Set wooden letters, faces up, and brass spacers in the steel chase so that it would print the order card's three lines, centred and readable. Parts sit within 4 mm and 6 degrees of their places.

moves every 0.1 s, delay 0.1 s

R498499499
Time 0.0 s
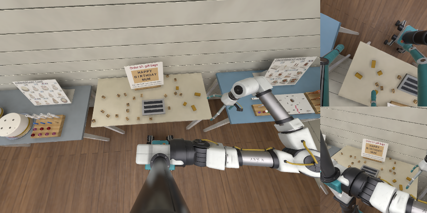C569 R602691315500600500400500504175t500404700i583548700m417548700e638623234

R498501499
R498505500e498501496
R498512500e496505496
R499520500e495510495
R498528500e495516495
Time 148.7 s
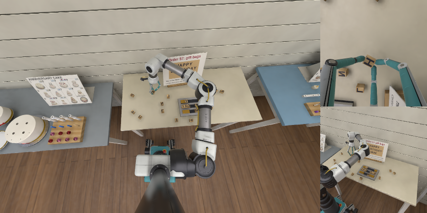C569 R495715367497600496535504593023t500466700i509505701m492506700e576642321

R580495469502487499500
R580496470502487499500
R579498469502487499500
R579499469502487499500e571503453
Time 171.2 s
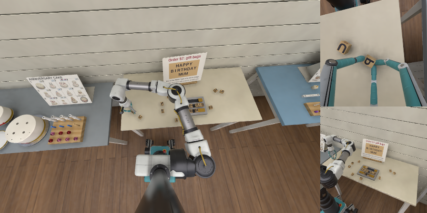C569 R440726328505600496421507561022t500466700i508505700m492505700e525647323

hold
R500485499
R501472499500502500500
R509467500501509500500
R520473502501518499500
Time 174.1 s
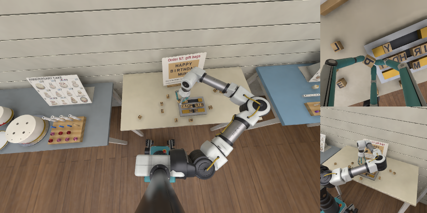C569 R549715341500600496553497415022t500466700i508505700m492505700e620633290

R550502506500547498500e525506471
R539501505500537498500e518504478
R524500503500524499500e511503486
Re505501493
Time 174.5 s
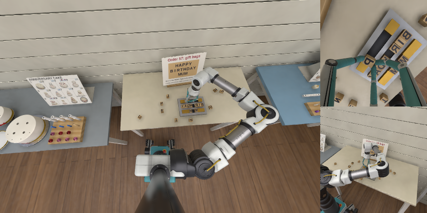C569 R563716343499600496510496401022t500466700i508505700m492505700e626635283

hold
hold
hold
hold
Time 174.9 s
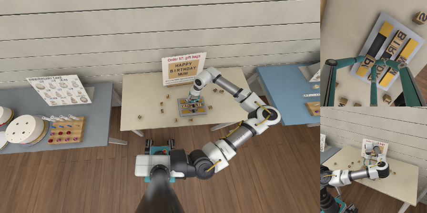C569 R565716343499600496506496400022t500466700i508505700m492505700e626634282

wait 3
R498498499
hold
hold
R498506498
R499512497500500499500
R499516497
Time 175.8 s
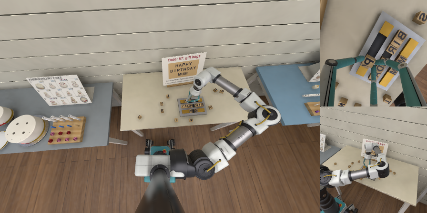C569 R564717343499600496506496400022t500466700i508505700m492505700e626635282

R499513498
R499508500
hold
R499501502
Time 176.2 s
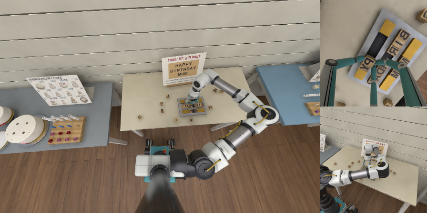C569 R564721342500600496506496400022t500466700i508505700m492505700e626636283

R498501501501500500500
R498502500503500500500
R497504497506500501500
R498504495508500501500
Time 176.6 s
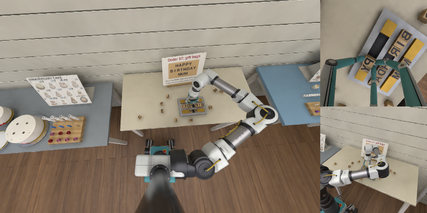C569 R564722343500600497506497400022t500466700i508505700m492505700e626637282

R498504495508500501500
R498502496
hold
hold
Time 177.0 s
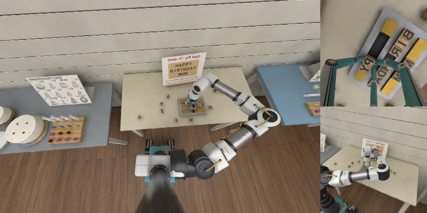C569 R564724342499600505506505400022t500466700i508505700m493505700e628638279

hold
Rt500497500i502501500m498501500
Rt500496500
Rt500496500
Ri502501500m498501500
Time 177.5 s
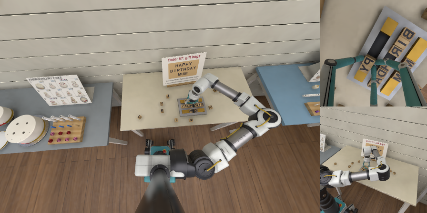C569 R564724342499600505506505400025t500463700i509505700m492505700e628638279

R499499499t500501500i503501500m497501500
hold
Ri502501500m498501500
Rm498501500
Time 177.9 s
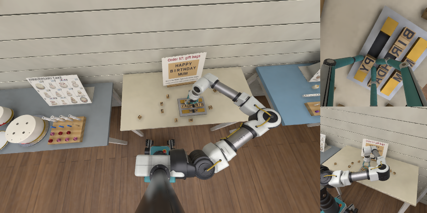C569 R564724342499600505506505400030t500463700i512507700m488507700e628638279

hold
Rt500499500
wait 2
R499488499
R497479498500498500500
R486478496500492499500
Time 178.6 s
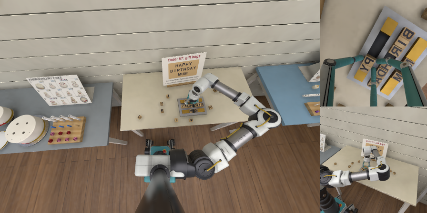C569 R564721342499600505506505400032t500462700i513507700m487508700e628637279

R472484491500483499500
R451491486499469499500e482490523
R434493482499458499500e472487533
R423494479498451499500
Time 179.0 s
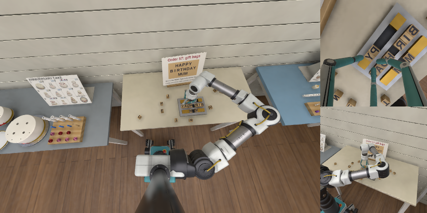C569 R554718340499600505527505404032t500462700i513507700m487508700e626635282

R419494477498448499500
R418495476498447500500
R418496476499447500500e449494543
R418497476499447501500e445498542
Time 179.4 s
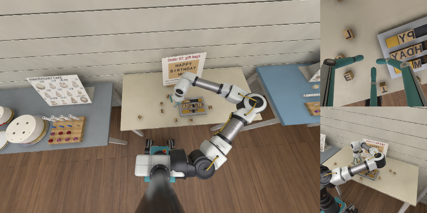C569 R529716334499600502574502433032t500462700i513507700m487508700e613631297

R418499476499447501500e441499539
R418501476499447502500e437502537
R418502476499446502500
R418503476499446502500
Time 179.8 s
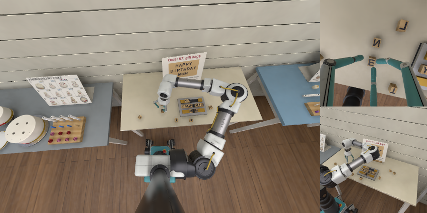C569 R501716326498600499600502493032t500462700i513507700m487508700e588629314

R418504476499446503500
R418506477499447503500
R420506477500448504500
R430505480500455503500
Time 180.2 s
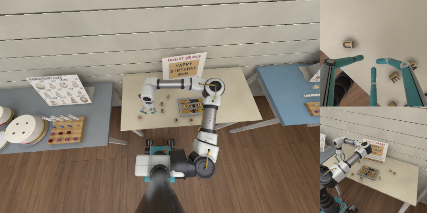C569 R475718320497600496587505549032t500462700i513507700m487508700e565634323

R444504483500464503500e449509506
R465502489500478502500e471506503
Re487503501
hold
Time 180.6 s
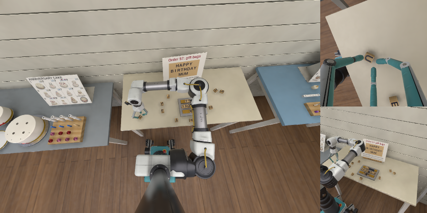C569 R462719316496600495568506573032t500462700i513507700m487508700e554636325

R499499499500499501500
hold
hold
hold
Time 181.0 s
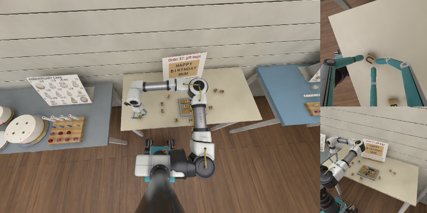C569 R461719316495600494566507574032t500462700i513507700m487508700e553637325

R500503500501499500500
R500507500501498500500
R500512499
R500516499500498500500
R500515499
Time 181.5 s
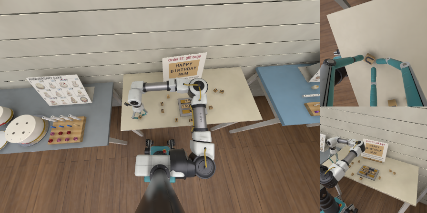C569 R461721316495600495565507575032t500462700i513507700m487508700e553637325

R499513499
R499508499
hold
hold
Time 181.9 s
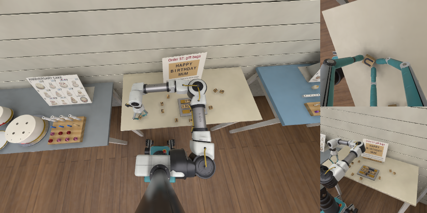C569 R461726316495600495564507576032t500462700i513507700m487508700e552640325

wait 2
Rt500505500i498499501m502499501
hold
Rt500505499i497499500
Rt500506499i496498499m504498499
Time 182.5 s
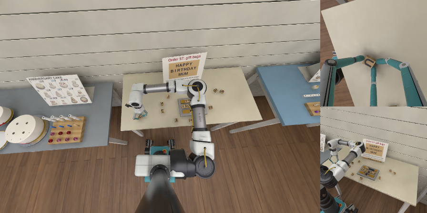C569 R461726316495600495564507576028t500466700i512507701m488507701e552640325

Rt500506499i495497498m504497499
Ri496496498
Rt500506499i497495498m503495499
Ri498494499m503494499
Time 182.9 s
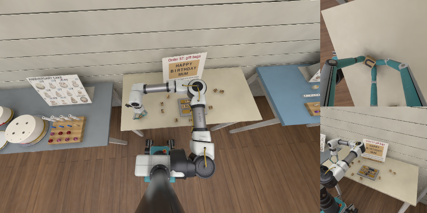C569 R461726316495600495564507576024t500467700i509507700m490507700e552640325

Rm503494498
Ri499495500m503494498
hold
hold
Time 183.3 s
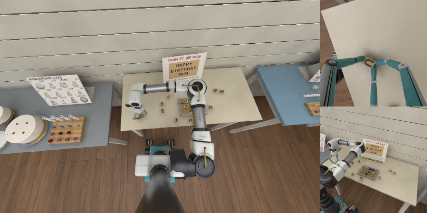C569 R461726316495600495564507576023t500467700i509506700m491506700e552640325

R499485499
R501472499
R512466501501498500500
R528471502501495501500
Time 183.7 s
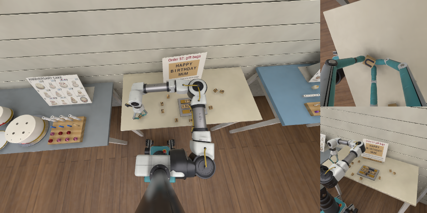C569 R462721316495600495564507576023t500467700i509506701m491506700e554637325

R551481505502490501500
R569488507502486502500e575498488
R581492508503484502500e585500481
R586493508503483502500e592503473
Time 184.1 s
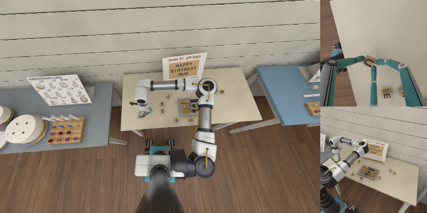C569 R475716318494600496558506581023t500467700i509506701m491506700e567636323

R587495508503483501500e591506466
R586496508503483501500e589511459
R586497508503483501500e586512451
R586498508503483501500e582513444
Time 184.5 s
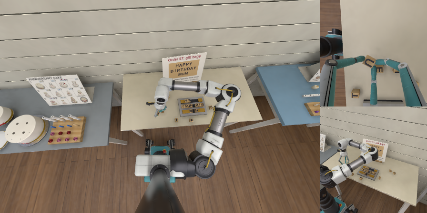C569 R501714320492600499541504591023t500467700i509506701m491506700e595637312

R586500508504483501500
R586501508504483501500
R586502508504483501500
R586502508504482500500e556518426
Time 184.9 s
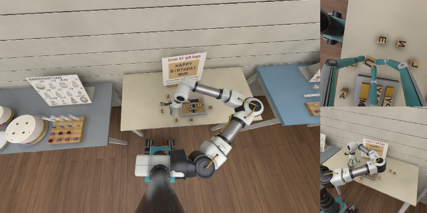C569 R528714322489599501524501597023t500467700i509506701m491506700e620641293

R587503508504482500500e548515424
R584504508504483500500
R573504507504486500500
R558504505503488500500
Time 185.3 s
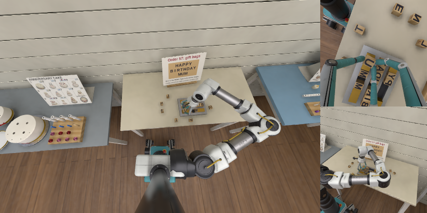C569 R556715325488599504505497600023t500467700i509506701m491506700e635647269

R536501504
hold
hold
hold
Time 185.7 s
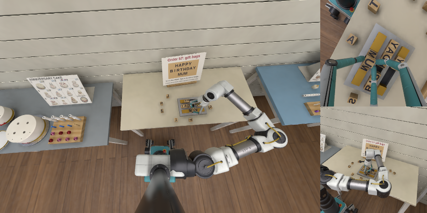C569 R570717327486599505494494600023t500467700i509506701m491506700e639650258

R499499499
hold
R499500499501501500500
R500501499502502501500
R500502499503502501500
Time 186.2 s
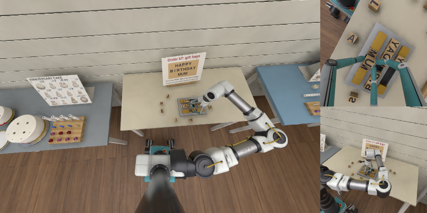C569 R571717327487599505495494600023t500467700i509506701m491506700e639650257

R500503499
R500502499
R501502499
hold
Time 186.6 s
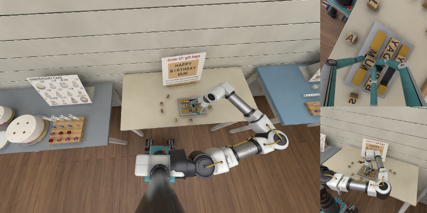C569 R571718327486599508496492600023t500467700i509506701m491506700e640650256

R501500499500500499500
R500500500500500497500
R498501500500500494500
R496503499501500491500
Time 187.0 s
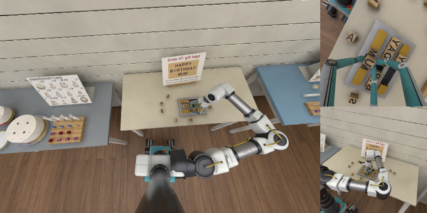C569 R572719327487599508496492600023t500467700i509506701m491506700e640651256

R495505499501500490500
R496506499501500492500
R497507499
R498507498
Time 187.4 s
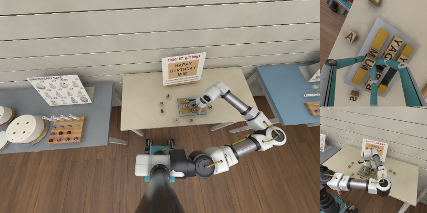C569 R572720327496600508495492600023t500467700i509506701m492506700e639650261

hold
R499502497
R500501497
R499502497499500499500
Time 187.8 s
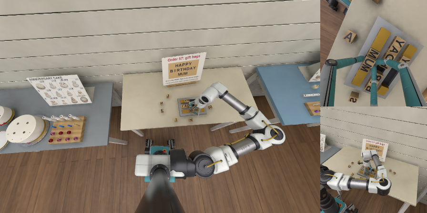C569 R571722327498600508495492600023t500467700i510506701m492506700e638650262

R499503499496500499500
R498504501494500499500
R498505503492500499500
R499504503493500499500
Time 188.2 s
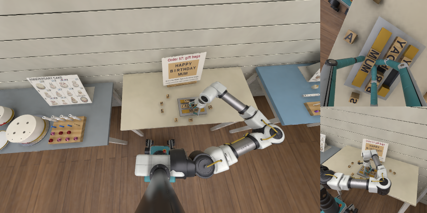C569 R571723327498600505495495600022t500467700i509506701m493506700e638650263

hold
R499500500
hold
hold
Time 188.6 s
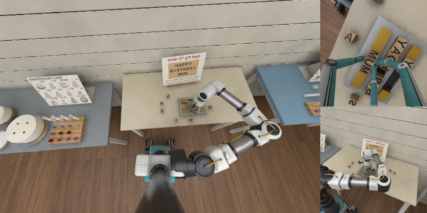C569 R571724327499600499495501600023t500467700i509506701m493506700e636650267

Rt500496500i503502500m498501499
hold
Rt500495500
Rt500499500i501500500m496502501
Rt500501500
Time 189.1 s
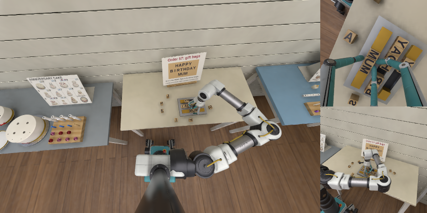C569 R571724327499600499495501600029t500462700i512507701m491507699e636650267

Rt500502500i499499500m498501501
hold
Ri500500499
hold
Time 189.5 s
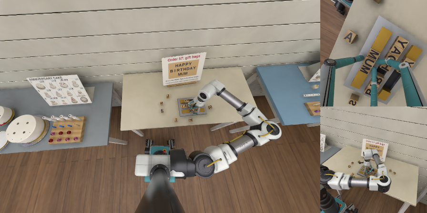C569 R571724327499600499495501600030t500464700i511507701m488508700e636650267

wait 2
Ri500500501
R499494499
R499484499m499500500
R493477496t500499500i501500499e499492501
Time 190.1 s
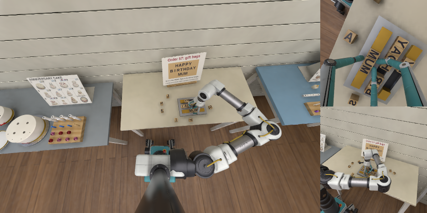C569 R571724327499600499495501600030t500464700i512507701m488508700e636650267

R482478491i501501499e497492506
R464484482498501500500m499499500e491489517
R445489473497501499500t500499500
R431493465496501499500
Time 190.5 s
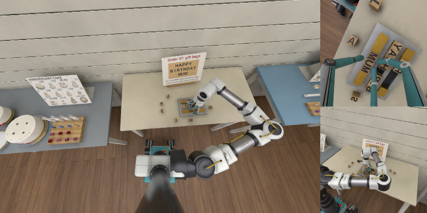C569 R565717324499600498496502600032t500463700i513508700m487508700e634646271

R423500460496501499500
R426505462
R437509467497501500500e466496544
R454508475498501500500e473497532
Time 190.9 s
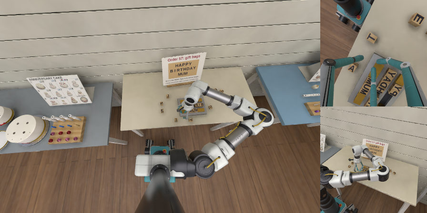C569 R542718313501600495497505600032t500462700i513508700m487507700e623644289

R473505485e486500517
Re496501505
R496500497
hold
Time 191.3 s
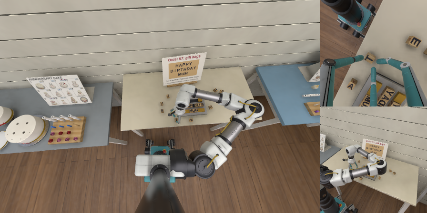C569 R534720309501600493498507600032t500462700i513508700m487507700e619643294

hold
R500503499500502500500
R501506499500503500500
R501512499500503500500
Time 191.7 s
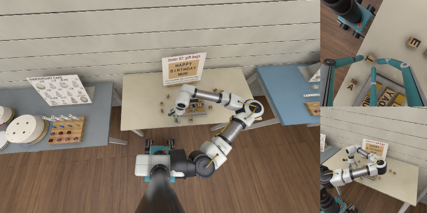C569 R534720309500600493498507600032t500462700i513508700m487507700e619644294

R500515499
R499515499
R499512499
R499507500
